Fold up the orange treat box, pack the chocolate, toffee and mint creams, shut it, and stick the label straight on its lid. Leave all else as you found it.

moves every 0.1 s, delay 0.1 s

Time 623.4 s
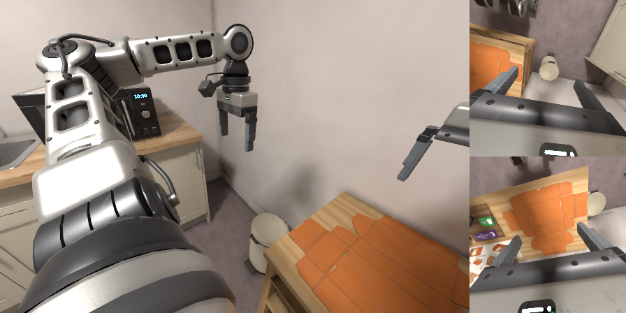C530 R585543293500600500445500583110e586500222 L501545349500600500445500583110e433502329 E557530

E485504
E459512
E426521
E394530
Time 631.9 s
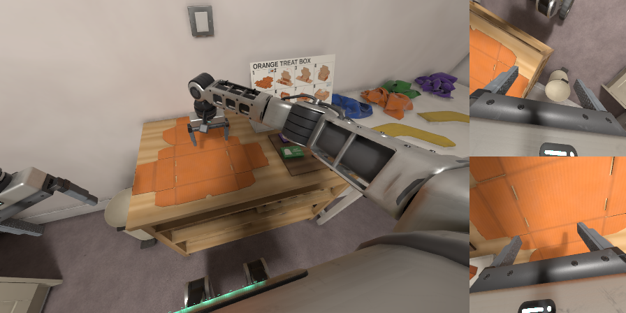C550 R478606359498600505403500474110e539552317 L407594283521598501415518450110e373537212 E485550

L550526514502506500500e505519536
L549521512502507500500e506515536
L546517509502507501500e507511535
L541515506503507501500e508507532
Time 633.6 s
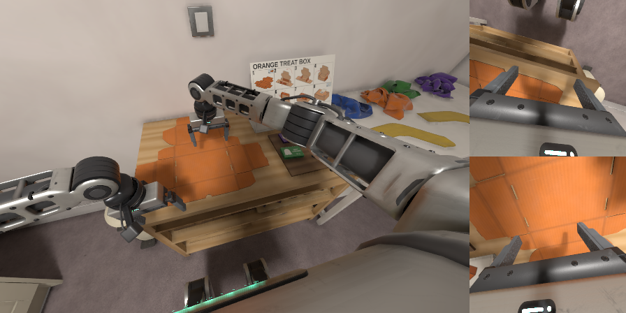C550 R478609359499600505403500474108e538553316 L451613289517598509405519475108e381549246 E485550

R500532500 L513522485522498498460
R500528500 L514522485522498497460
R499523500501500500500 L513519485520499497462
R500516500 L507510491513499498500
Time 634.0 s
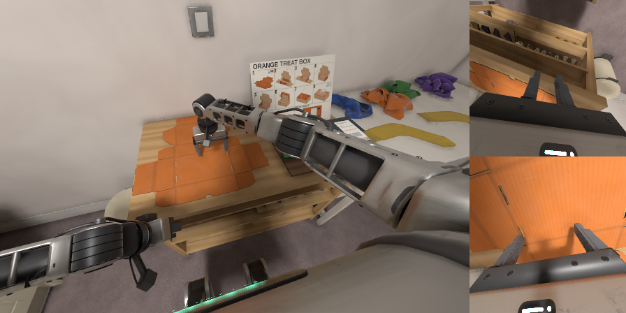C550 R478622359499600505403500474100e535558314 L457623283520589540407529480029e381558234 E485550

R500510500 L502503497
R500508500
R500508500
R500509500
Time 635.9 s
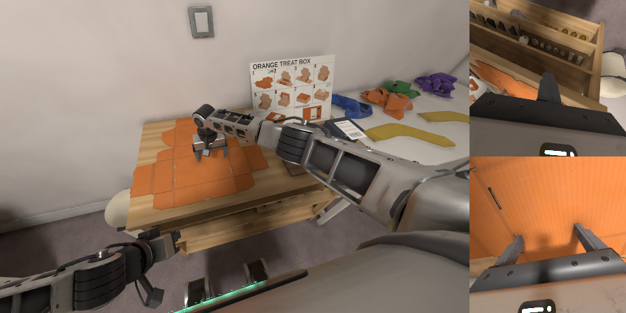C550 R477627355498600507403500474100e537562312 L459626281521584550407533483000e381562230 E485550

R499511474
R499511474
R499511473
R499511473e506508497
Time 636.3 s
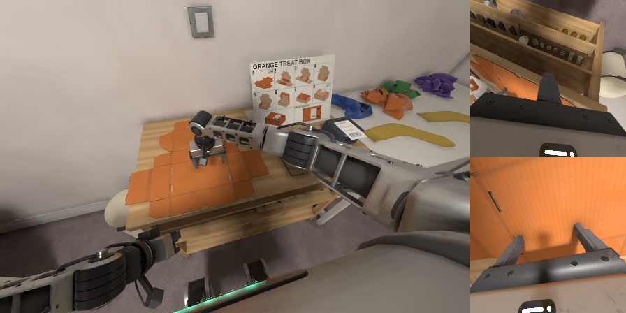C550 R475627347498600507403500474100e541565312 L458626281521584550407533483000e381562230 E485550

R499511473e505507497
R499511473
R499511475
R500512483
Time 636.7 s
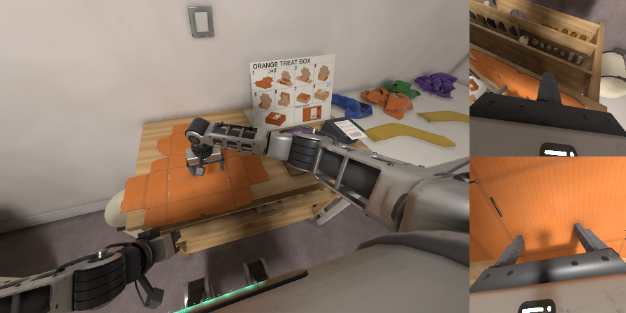C550 R474627337498600508403500474100e544567311 L459626281521584550407533483000e381562230 E485550

R501513493
hold
R502513496498500499500
hold
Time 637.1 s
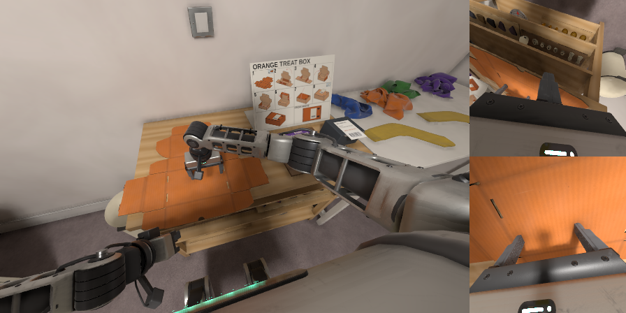C550 R474627335498600507403500474100e544567311 L458626281521584550407533483000e381562230 E485550

hold
L496508504505500501500
L492514508510501502500
L492513510507501502500
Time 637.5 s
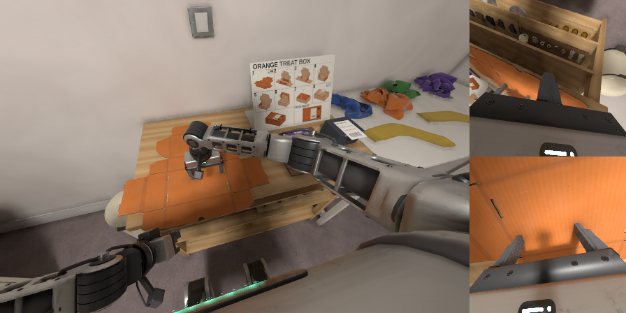C550 R474627335498600506403500474100e543567311 L457628282520581554407533485000e381562229 E485550

L494508511503500501500
L497500511e499497507
L498494509
L498487507
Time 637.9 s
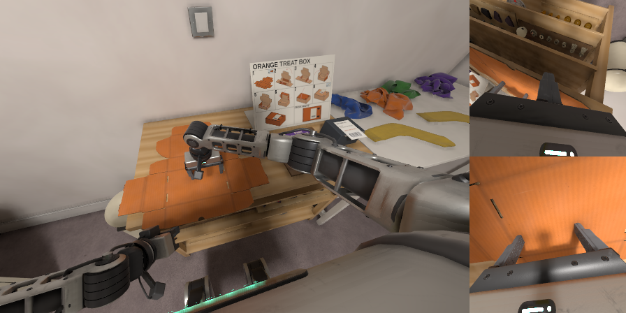C550 R474627335498600506403500474100e543567311 L455630286519579558406532487000e382563228 E485550

L497481509
L497478513
L496477517
L495479522500500500500
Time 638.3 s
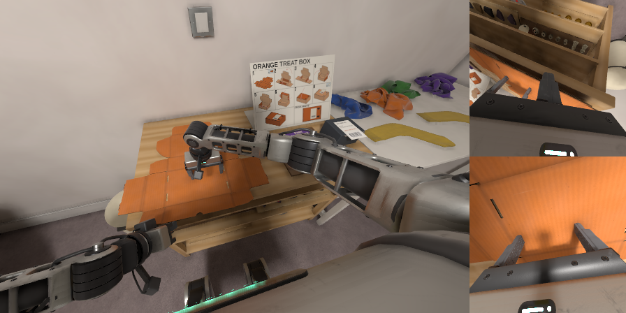C550 R474627336498600507403500475100e543567311 L455621289519580557406532487000e380558231 E485550

L494483525497501500500
L493488528495501499500
L493493529494501498500
L492498530493501498500
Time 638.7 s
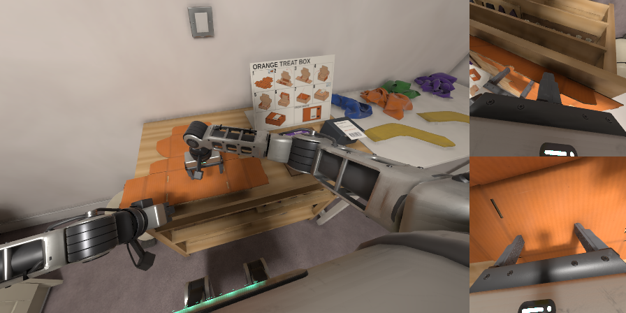C550 R474627335498600507403500475100e543567311 L452616297521583552407533486000e379555235 E485550

L492501529493501499500e503490521
L494505526494501499500e504493520
L495509522495501499500
L496511515496501499500
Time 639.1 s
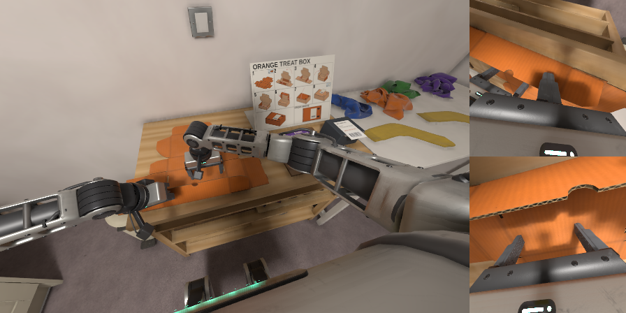C550 R474627335498600507403500475100e543567311 L450618309524587542407533484000e380551245 E485550

L497512510497500499500
L498513506498500500500
L498514504498500500500
L498517504
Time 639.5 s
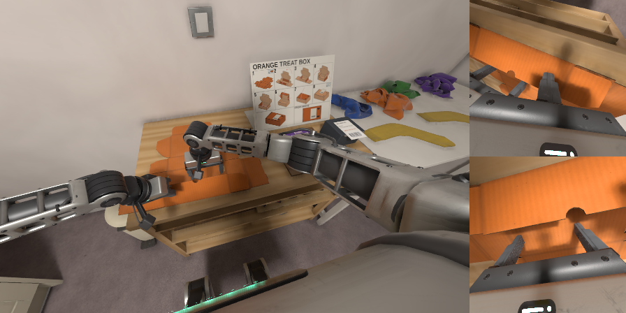C550 R474627336498600507403500475100e543567311 L449620312525588540407534484000e381551247 E485550

L499520503497500500500
L498523503496500500500
L499525503
L499525502
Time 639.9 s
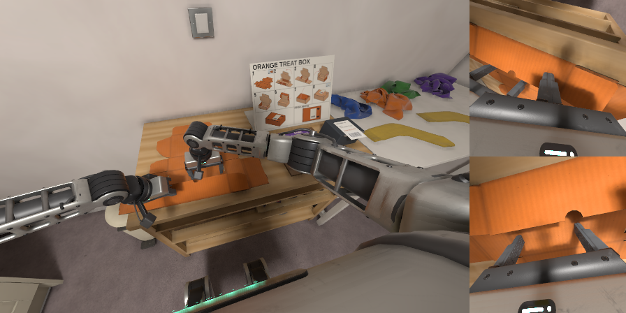C550 R474627336498600508403500475100e543568311 L449622313526588540408535484000e382552248 E485550

hold
hold
hold
hold
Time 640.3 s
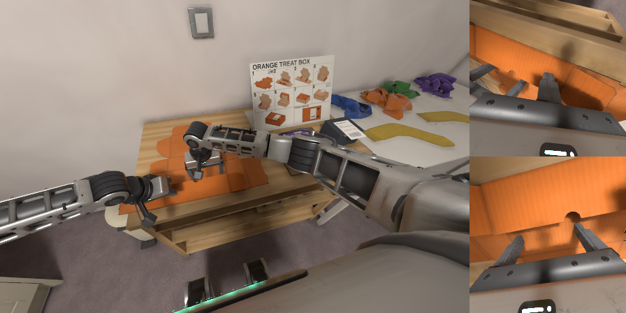C550 R474627336498600507403500475100e543568311 L448623314526588540408535484000e382553248 E485550

hold
hold
L500514497496501500500
hold
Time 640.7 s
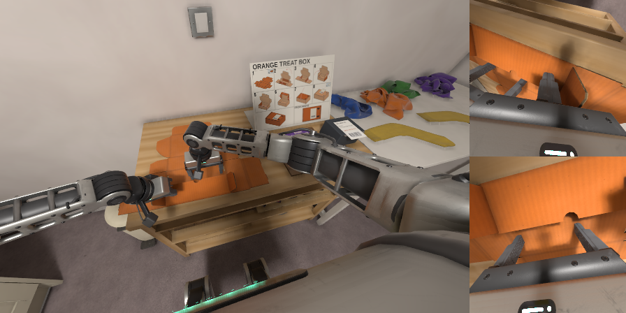C550 R474627336498600507403500475100e543567311 L448624314526588540407534484000e382553248 E485550

hold
L500507496498500501500
L501499494499500501500
L501493493
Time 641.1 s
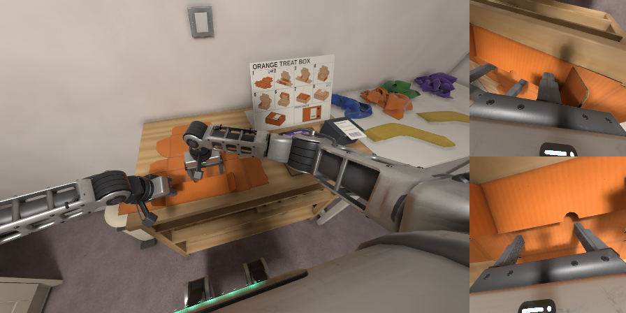C550 R474627335498600507403500475100e543567311 L449623313525588540407534484000e382552247 E485550

L501488493500500500500
L502487488503500501500
L503487483506499502500
L505491477507499501500e494499483
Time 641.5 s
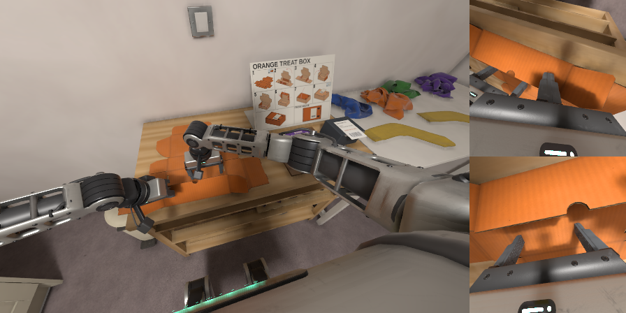C550 R474627335498600507403500475100e543567311 L450618309524587543407533485000e381551245 E485550

L504496475506499501500
L494503470494501499500
L483508468482503496500
L480513473476504495500
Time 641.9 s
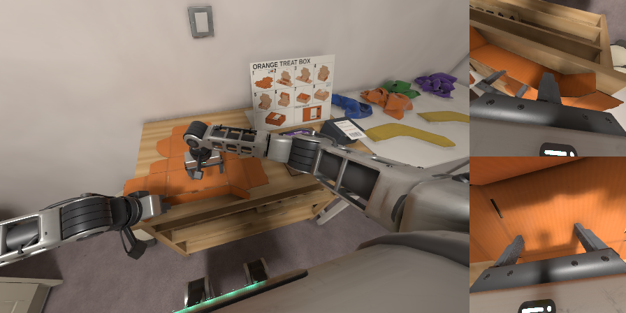C550 R474627335498600507403500475100e543567311 L447617295525589537407533484000e377548235 E485550

L483516480475505494500
L482514490480504495500
L479511500488502497500
L476508510495501499500
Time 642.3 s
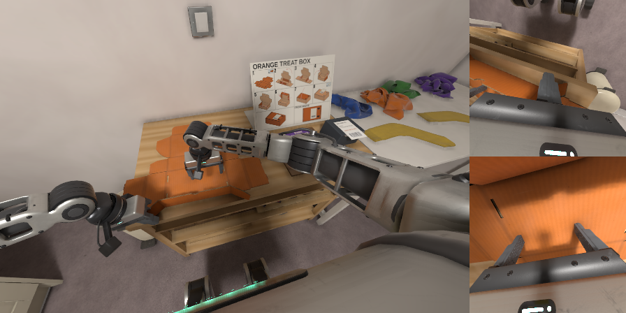C550 R474627335498600506403500475100e543567311 L440622289532594511408534479000e376545235 E485550

L475506519
L478504526499500500500
L484503531e505501518
L494502534e508502525
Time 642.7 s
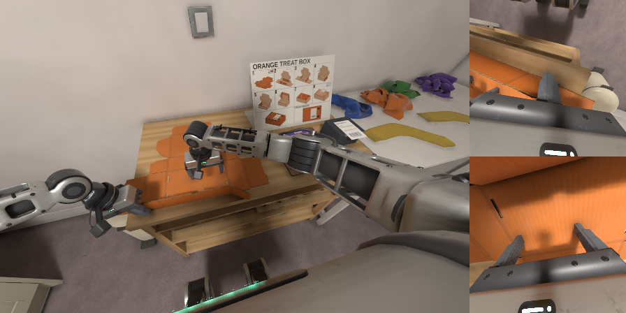C550 R474627335498600507403500475100e543567311 L431624298533594508409534479000e376545237 E485550

L505501534
L516501531
L523501527
L529501519
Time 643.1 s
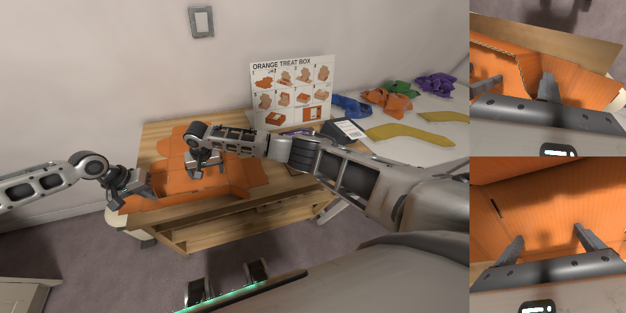C550 R474627335498600507403500475100e543567311 L434625311533594507408534479000e381547248 E485550

L532500510
L531500500
L528501493
L522501489e502499504
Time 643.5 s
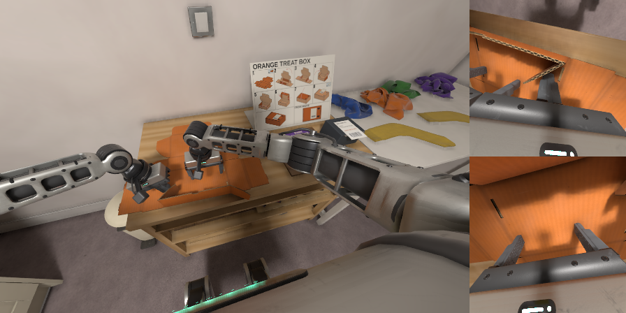C550 R474627335498600506403500475100e543567311 L447625314533594508408534479000e386549257 E485550

L515501489
L508501494
L503501497
hold
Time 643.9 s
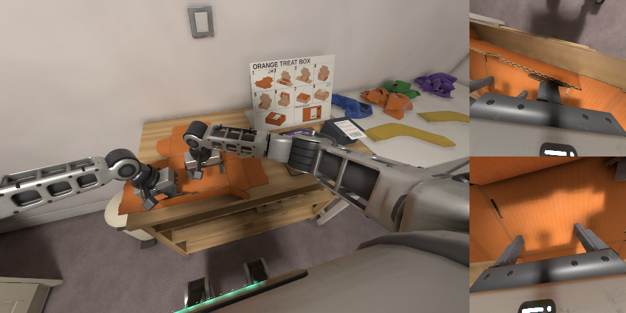C550 R474627335498600506403500475100e543567311 L453625310533594508408534479000e387549258 E485550

hold
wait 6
L500502500
hold
hold
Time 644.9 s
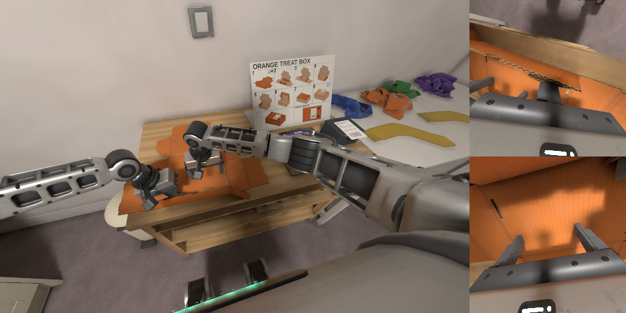C550 R474627335498600506403500475100e543567311 L453625310533594508408534479000e387549258 E485550

hold
L488500509
L476500515
L470501513
L468501506
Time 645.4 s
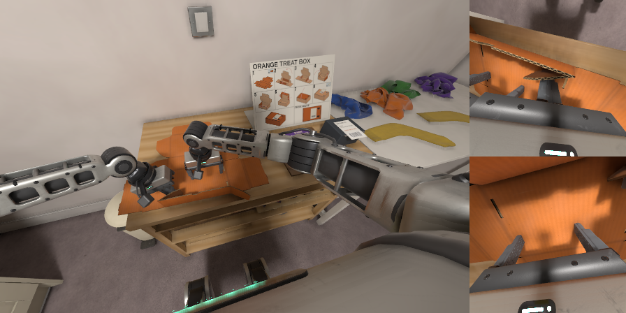C550 R474627335498600506403500475100e543567311 L447625314533594508408534479000e386549256 E485550

L467500503502499503500
L466498505505499506500
L465496514510498512500
L464494525513497517500
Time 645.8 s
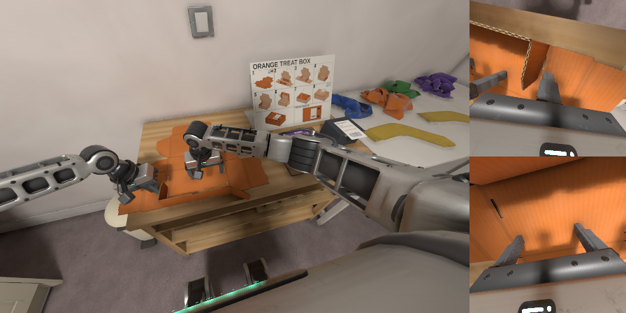C550 R474627335498600506403500475100e543567311 L434624315529595511407531479000e383547252 E485550

L466494531513497517500e500492504
L468497534512497516500e503495508
L471501536511497514500e506500511
L475504535510498512500e508503513
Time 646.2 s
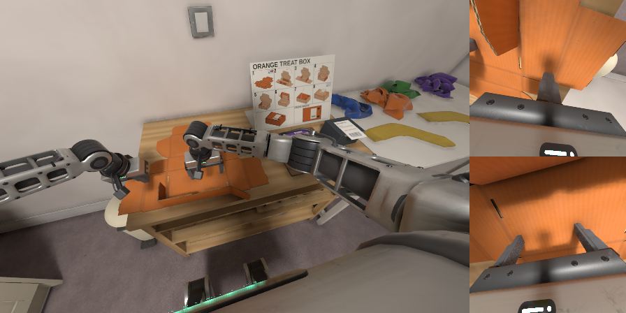C550 R474627335498600506403500475100e543567311 L419622328505595530403511479000e382544253 E485550

L483508529507499509500
L491512520504499506500
L496512510
L499510503
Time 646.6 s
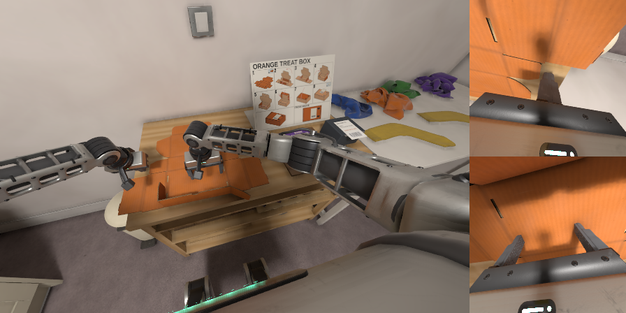C550 R474627335498600506403500475100e543567311 L411626340490591541403500477000e387547259 E485550

L503506502501500500500
L507503502
L510503503
L512503503
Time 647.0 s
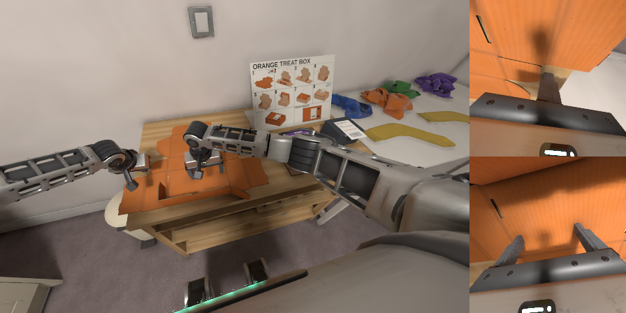C550 R474627336498600507403500475100e544567311 L412627341489590541403499477000e388548260 E485550

hold
L507501502
L507498502500501497500
L507493502501502495500
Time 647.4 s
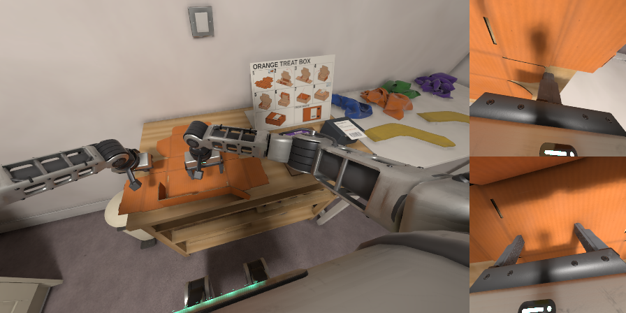C550 R474627335498600507403500475100e544567311 L413627341489590541403498477000e388548261 E485550

L509488502502503491500
L511487503503503487500
L513489503504504483500
L514491504505505481500
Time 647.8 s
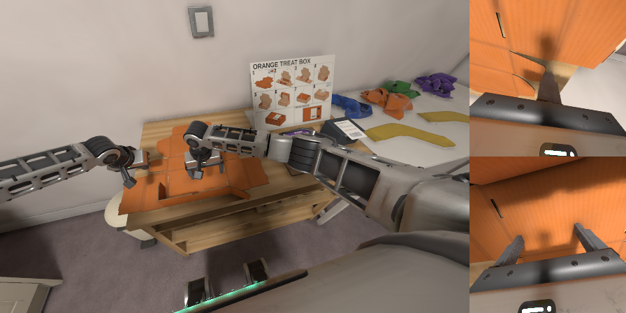C550 R474627335498600506403500475100e544567311 L414623341499590543403509479000e386547258 E485550

L518493504505505480500
L522494506505505481500
L525495508503504485500e502504501
L520492510502502492500
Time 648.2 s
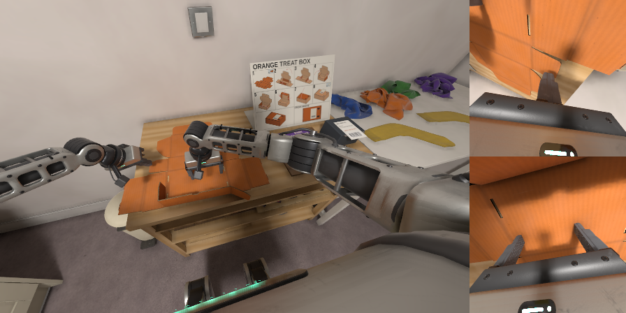C550 R474627335498600506403500475100e543567311 L420619343526584548408536487000e383548253 E485550

L523493510501501498500
L526496509499499503500
L527501508498498506500
L526506507498498507500
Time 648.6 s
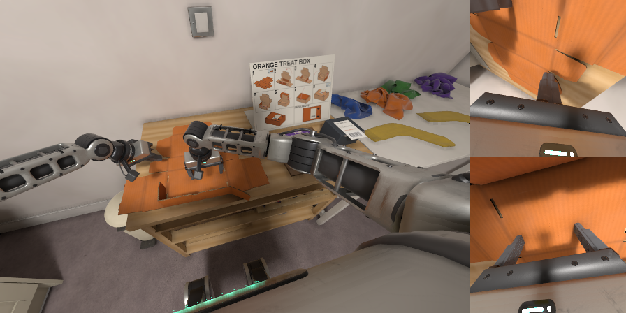C550 R474627335498600506403500475100e543567311 L432616347529582549409539488000e387548260 E485550

L521514506499499507500
L516520504499499506500
L514519503
L513513503499499501500e510504509
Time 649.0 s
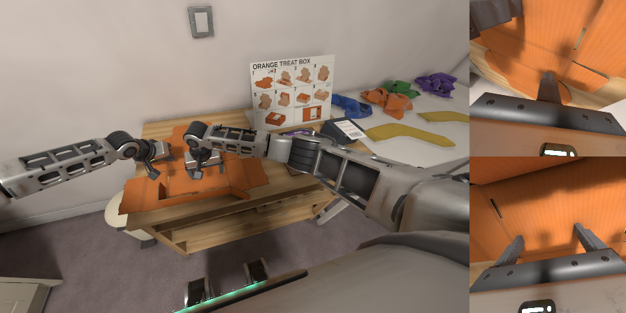C550 R474627335498600506403500475100e543567311 L440621349521585548406531486000e392550265 E485550

L507507502
L502503501
hold
hold
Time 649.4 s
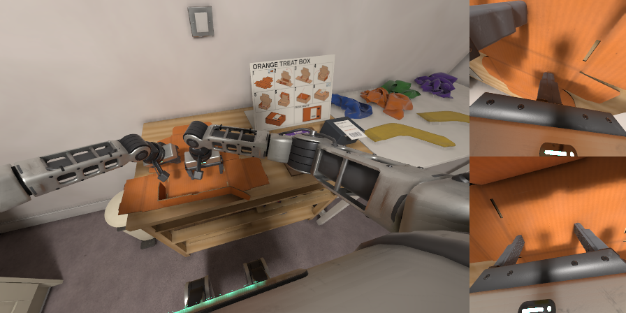C550 R474627335498600506403500475100e543567311 L443625350519586548406530484000e395551268 E485550

hold
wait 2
L489493498499500505500
L478486495498499509500
L468487492497498510500
